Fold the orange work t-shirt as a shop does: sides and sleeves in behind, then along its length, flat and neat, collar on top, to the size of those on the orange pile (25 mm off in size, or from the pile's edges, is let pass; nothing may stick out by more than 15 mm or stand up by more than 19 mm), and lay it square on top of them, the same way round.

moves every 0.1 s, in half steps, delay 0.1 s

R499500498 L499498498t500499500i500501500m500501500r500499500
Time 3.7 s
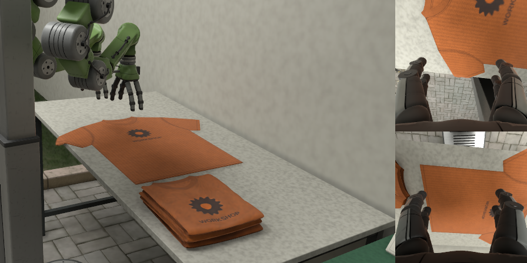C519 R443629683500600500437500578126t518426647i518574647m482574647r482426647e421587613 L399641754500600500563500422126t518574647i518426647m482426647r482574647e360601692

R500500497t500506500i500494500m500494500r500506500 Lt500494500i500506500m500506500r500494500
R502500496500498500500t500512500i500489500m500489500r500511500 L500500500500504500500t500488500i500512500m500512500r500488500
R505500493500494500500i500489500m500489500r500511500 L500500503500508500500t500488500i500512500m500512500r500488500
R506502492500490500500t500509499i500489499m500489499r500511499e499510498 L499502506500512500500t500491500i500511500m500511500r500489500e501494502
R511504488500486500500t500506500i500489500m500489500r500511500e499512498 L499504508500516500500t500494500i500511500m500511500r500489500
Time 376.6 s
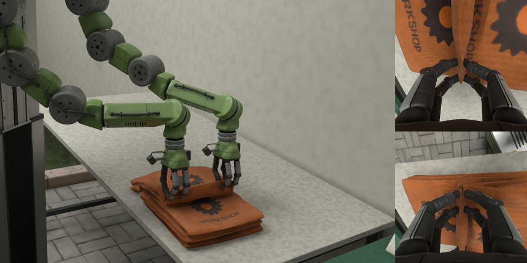C519 R496667576507599488450514586005t518491647i518512646m482511646r482489646e415601575 L537667600507599488451514586003t518507646i518489646m482492646r482511646e464587638

R483500528502498500500 L481500530 B512492498
R482498530 L480498531 B513492498
R480498531 L480498533 B514492497
R480498531500500500500 L478500535502498500500 B515492496
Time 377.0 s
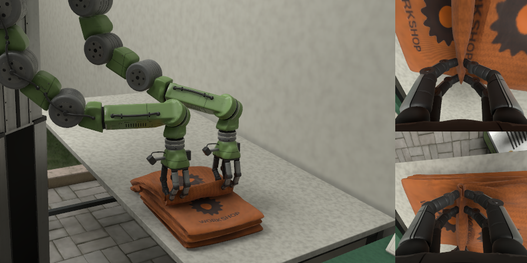C519 R496667576508599488450514586005t518491647i518512646m482511646r482489646e415603571 L537667600507599488451514586003t518507646i518489646m482492646r482511646e462591637

R480500533500498500500 L479500535 B515491497
R482500532 L479500535 B515491497
R480500533 L479498535 B515491497
R478498533 L477498536500498500500 B515491496
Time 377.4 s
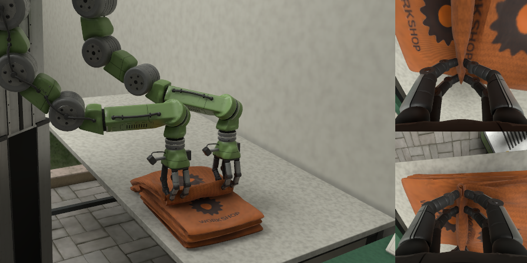C519 R497668576508599488450514586005t518491647i518512646m482511646r482489646e416604567 L537668600507599488451514586003t518507646i518489646m482492646r482511646e461594634

R479498535500498500500 L479498535 B515491497
R481498533 L479498535 B514491497
R480500531 L479500535500498502500 B514491497
R480500531 L479500533 B514491497
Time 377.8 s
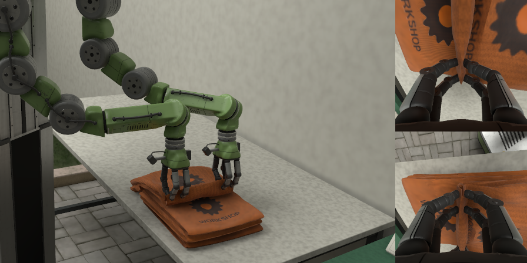C519 R496667576508599488450514586005t518491647i518512646m482511646r482489646e417604563 L537667601507599488451514586003t518507646i518489646m482492646r482511646e459596632

R480498531500498500500 L481498533 B514492497
R482498531 L480500531 B514492497
R482500529 L482498529500498500500 B513492497
R482500527 L482498529 B512493498
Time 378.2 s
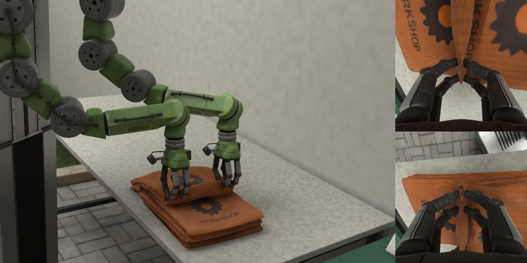C519 R497667576508599488450514585005t518491647i518512646m482511646r482489646e419605559 L537667600507599488450514586003t518507646i518489646m482492646r482511646e459598629

R483498524 L484498526 B511493498
R485498524502498500500 L484498526 B511494498
R487498522 L485500524 B510494497
R488500519 L486498520 B509495498
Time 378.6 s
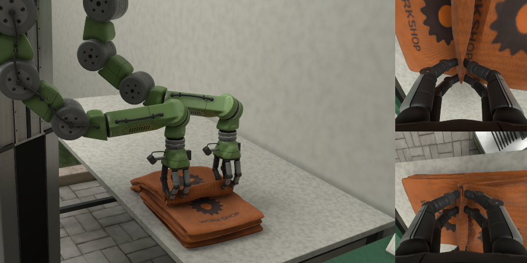C519 R496668576508599488450514585005t518491647i518512646m482511646r482489646e420605556 L537667601507599488450514586003t518507646i518489646m482492646r482511646e458599627

R488498517 L488500517502498500500 B508495498
R489498515 L489498515 B507496499
R491498513 L489500515 B506496499
R492500510 L493498512 B505497499
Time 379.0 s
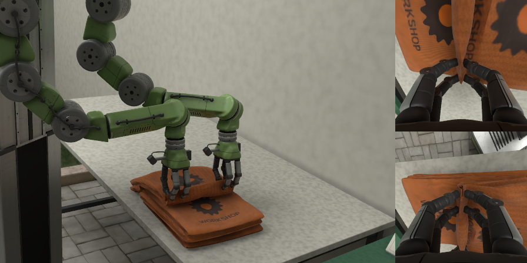C519 R497667576508599488450514586005t518491647i518512646m482511646r482489646e421606553 L538667601507599488450513586003t518507646i518489646m482492646r482511646e458599624

R493500506500500500500 L494498508 B503498499
R495498503 L495498503 B502499499
R497498503 L497498503
hold
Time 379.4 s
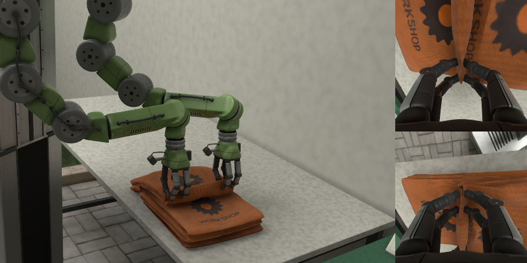C519 R497667576507599488450514586005t518491647i518512646m482511646r482489646e421606552 L537668600507599489450513586003t518507646i518489646m482492646r482511646e458599623

L498498500
hold
hold
hold
R499498496 L499498496
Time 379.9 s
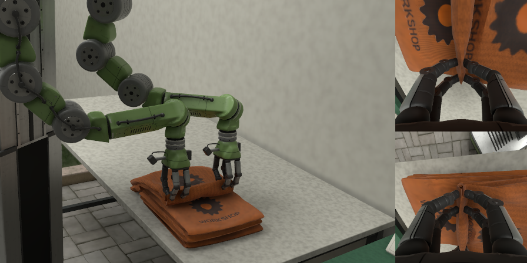C519 R497668576507599488450514586005t518491647i518512646m482511646r482489646e421606552 L537667601507599489450513586003t518507646i518489646m482492646r482511646e458599623

R501498494500500502500 L501498494500498500500
R503498489 L503498489
R506500484502500501500 L506498482502500500500
R511500477 L510498475502500501500
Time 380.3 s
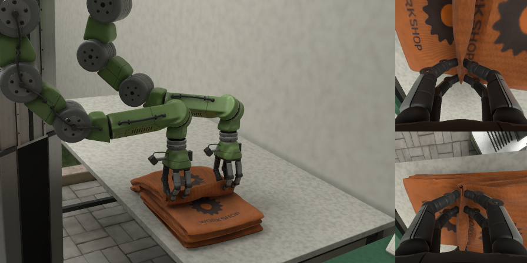C519 R498668574506599489450513586005t518491647i518512646m482511646r482489646e422605552 L539667599507599489450513585003t518507646i518489646m482492646r482511646e459599623

R514498472502500501500 L513498470502500501500
R515498468504500501500 L515498468504500501500
R516500465504500501500 L516500465505500503500
R516500463505500503500 L518498463505500503500
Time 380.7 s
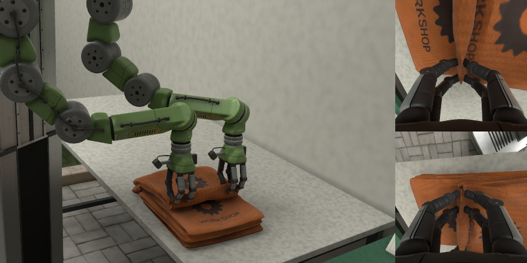C519 R501668568505600492450510586005t518492647i518512646m482511646r482490646e424605550 L542668592505600492449509586003t518507646i518489646m482492646r482511646e465597619

R518498463505500503500 L518498463505500503500
R518498463505500503500 L518498465505500503500
R518500465505500503500 L518498465505500503500
R518500465507500502500 L518500465505500503500
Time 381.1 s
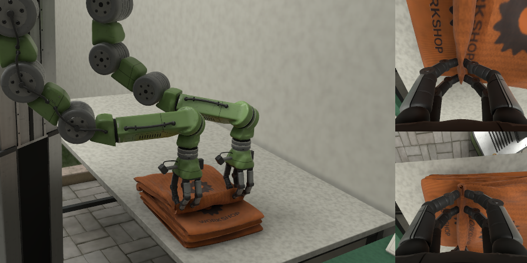C519 R505668561502600495449505586005t518492647i518512646m482511647r482490646e428604547 L546668585502600496449505586003t518507646i518489646m482493646r482511646e473594614

R518500465507500502500 L520500462507500502500
R516502465507502504500 L518500465507500502500
R515500469507502502500 L515500468507500502500
R512502474505500503500 L510500475505500503500
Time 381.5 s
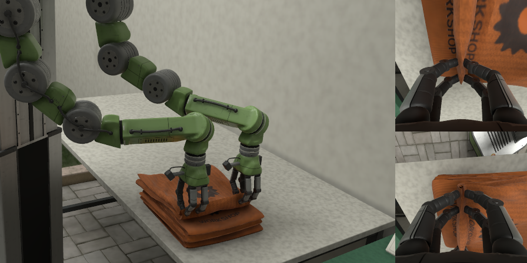C519 R509668554500600501450499586005t518492647i518513646m482511647r482490646e433602544 L550668578500600501449499586003t518508646i518489646m482493646r482511646e481590608

R509500479502500501500 L509500479504500501500
R505500486502500501500 L505500488
R502500491 L502498493
Rr500534479 L499498496500500500500
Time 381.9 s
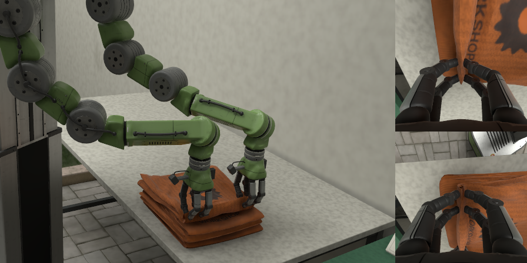C519 R511669551498600503449497586005t518492647i518513646m482511647r482490646e435601543 L552669575499600503449497586003t518508646i518489646m482493646r482511646e484588605

hold
hold
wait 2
R497498497502500501500 L498498499502498501500
R499498496504500501500
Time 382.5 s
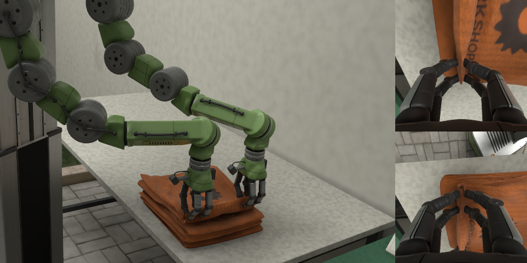C519 R511669551498600503449496586005t518492647i518513646m482511647r482490646e435601543 L552668575498600503449496586003t518508646i518489646m482493646r482511646e485587604

R502498491507498502500 L499500494507498504500
R503500489510498506500 L500502492510498506500
R505500486512498507500 L502498491512498505500
R505500486512496507500 L502498491512496507500
